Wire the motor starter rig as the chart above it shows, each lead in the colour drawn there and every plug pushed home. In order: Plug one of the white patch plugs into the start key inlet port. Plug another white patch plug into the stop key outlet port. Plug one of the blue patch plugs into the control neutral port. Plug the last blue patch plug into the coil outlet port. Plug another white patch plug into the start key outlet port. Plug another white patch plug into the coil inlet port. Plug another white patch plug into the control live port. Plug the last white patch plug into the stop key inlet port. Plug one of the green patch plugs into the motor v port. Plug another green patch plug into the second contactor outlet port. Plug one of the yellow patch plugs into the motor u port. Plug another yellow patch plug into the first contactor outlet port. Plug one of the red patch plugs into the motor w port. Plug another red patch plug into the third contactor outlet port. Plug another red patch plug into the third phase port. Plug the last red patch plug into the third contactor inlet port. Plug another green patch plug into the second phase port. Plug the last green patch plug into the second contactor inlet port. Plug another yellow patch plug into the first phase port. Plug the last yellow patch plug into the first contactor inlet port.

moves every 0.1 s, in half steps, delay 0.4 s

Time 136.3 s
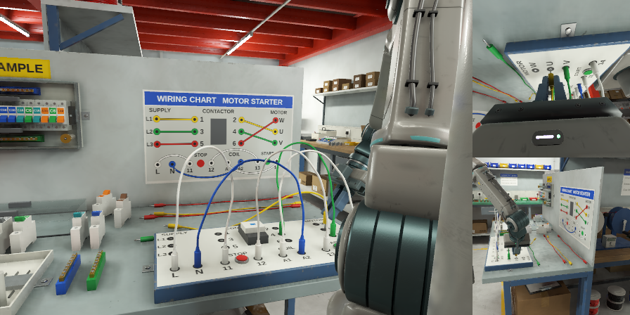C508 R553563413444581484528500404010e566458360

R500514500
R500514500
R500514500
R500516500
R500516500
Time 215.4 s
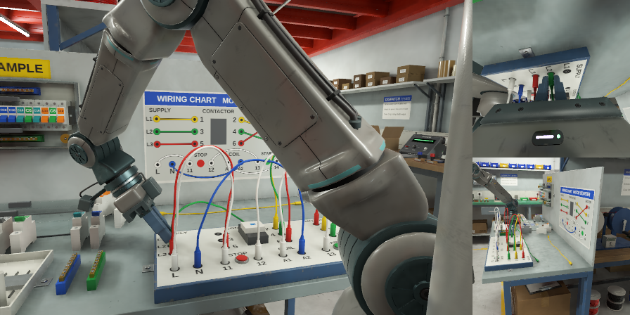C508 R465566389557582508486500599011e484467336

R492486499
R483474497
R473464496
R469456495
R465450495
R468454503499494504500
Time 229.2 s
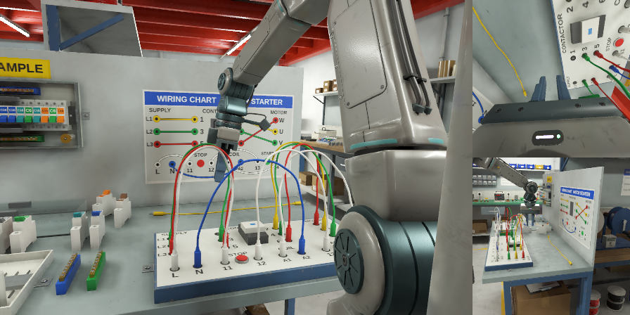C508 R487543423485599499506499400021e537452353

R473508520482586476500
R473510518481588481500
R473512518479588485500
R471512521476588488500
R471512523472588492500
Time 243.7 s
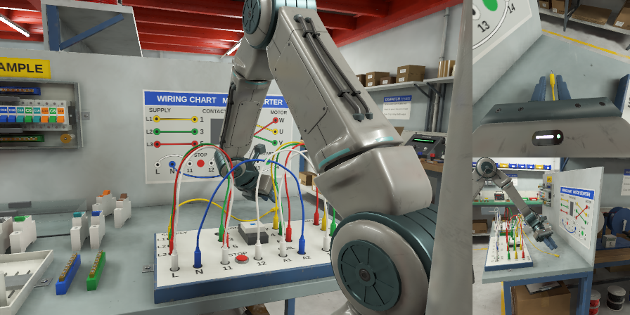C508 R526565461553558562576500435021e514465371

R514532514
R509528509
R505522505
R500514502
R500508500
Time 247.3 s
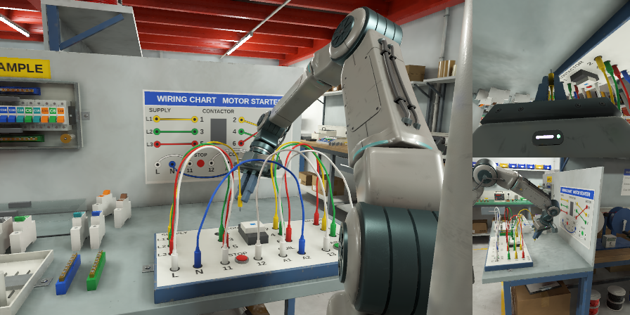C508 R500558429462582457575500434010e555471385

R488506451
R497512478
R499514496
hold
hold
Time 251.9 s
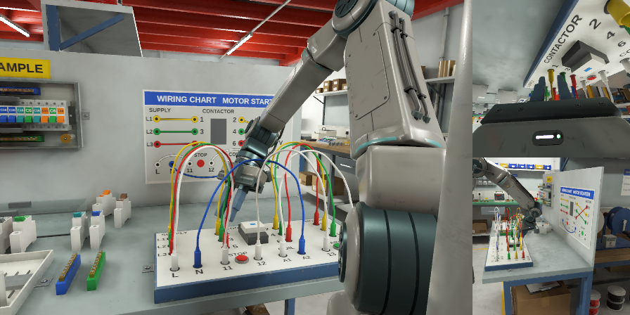C508 R492561408461581457574500433024e552462373

R513442557512498488500
R519446558512500488500
R523450555512500488500
R524454551513500490500
R523462543511502490500
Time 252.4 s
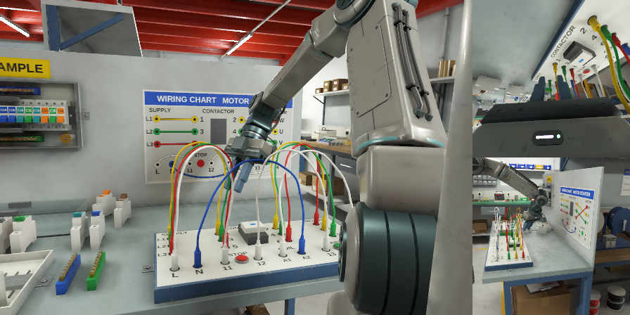C508 R496546419466586461575500433024e551460370

R517472530509502493500
R508488515
hold
hold
R500500500
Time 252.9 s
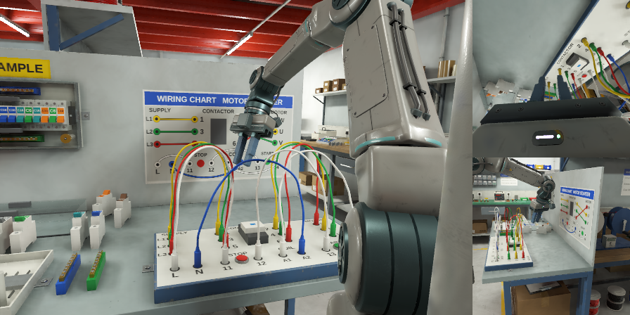C508 R502534432474592471574500433024e549460370

hold
hold
hold
hold
hold
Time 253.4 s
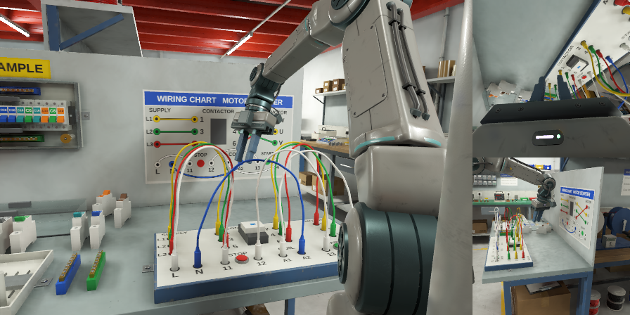C508 R503533433475593472574500433024e549460370

hold
hold
hold
hold
hold
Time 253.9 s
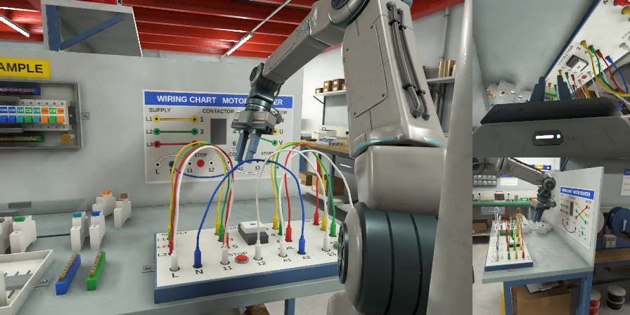C508 R503533433475593472574500433024e549460370

done
